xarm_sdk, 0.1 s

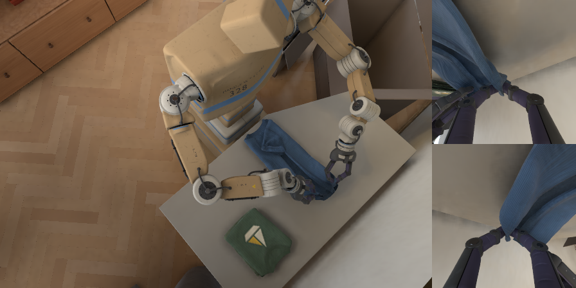R 564 -66 798, 56 41 -72, -60 80 -1, 0, tips 0 -3 146, 0 13 147. L 582 43 809, 50 -49 -72, 70 72 0, 0, tips 0 3 145, 0 -13 145. Base. Camera 419 -417 1941, -22 17 -96, 65 76 -2
right.set_servo_cartesian([563.7, -66.2, 798.2, -179.1, 43.7, -142.7])
right.set_gripper_position(0)
right.move_thumb(0.0, -3.1, 146.5)
right.move_index(0.0, 13.1, 146.6)
left.set_servo_cartesian([582.4, 43.1, 808.6, 179.9, 44.3, 135.8])
left.set_gripper_position(0)
left.move_thumb(0.0, 3.3, 145.3)
left.move_index(0.0, -13.3, 145.2)
base.move(0.0, 0.0, 0.0)

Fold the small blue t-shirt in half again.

right.set_servo_cartesian([548.4, -69.3, 821.9, -179.2, 43.7, -135.9])
right.move_thumb(0.0, 20.3, 132.1)
right.move_index(0.0, -20.4, 128.1)
left.set_servo_cartesian([565.4, 43.9, 836.1, 180.0, 44.2, 129.3])
left.move_thumb(0.0, -17.5, 132.7)
left.move_index(0.0, 16.9, 129.3)
base.move(0.0, 0.2, 0.0)
